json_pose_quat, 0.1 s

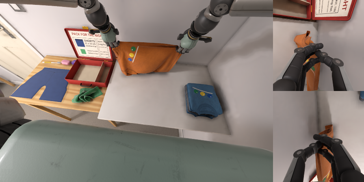R 668 -194 290, 55 0 -84, -84 -1 -55, 0, tips 0 0 141, 23 -4 141, 0 15 148, -23 -2 143. L 665 211 296, 56 -1 -83, 83 1 56, 0, tips 0 0 141, 23 3 142, 0 -15 149, -23 3 142. Base. Camera 123 8 651, 50 6 -86, 12 -99 0
{"right": {"position": [0.668, -0.194, 0.290], "rotation": [0.199, -0.680, 0.675, -0.204], "gripper": 0.000, "thumb": [0.000, 0.000, 0.141], "index": [0.023, -0.004, 0.141], "middle": [0.000, 0.015, 0.148], "ring": [-0.023, -0.002, 0.143]}, "left": {"position": [0.665, 0.211, 0.296], "rotation": [0.211, 0.674, 0.679, 0.203], "gripper": 0.000, "thumb": [0.000, 0.000, 0.141], "index": [0.023, 0.003, 0.142], "middle": [0.000, -0.015, 0.149], "ring": [-0.023, 0.003, 0.142]}, "base": [0.000, 0.000, 0.000]}

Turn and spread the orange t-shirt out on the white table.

{"right": {"position": [0.646, -0.195, 0.271], "rotation": [0.196, -0.681, 0.676, -0.202], "thumb": [0.000, 0.014, 0.133], "index": [0.023, -0.005, 0.141], "middle": [0.000, -0.005, 0.140], "ring": [-0.023, -0.004, 0.141]}, "left": {"position": [0.644, 0.211, 0.278], "rotation": [0.208, 0.674, 0.680, 0.199], "thumb": [0.000, -0.013, 0.133], "middle": [0.000, 0.006, 0.141], "ring": [-0.023, 0.005, 0.141]}}
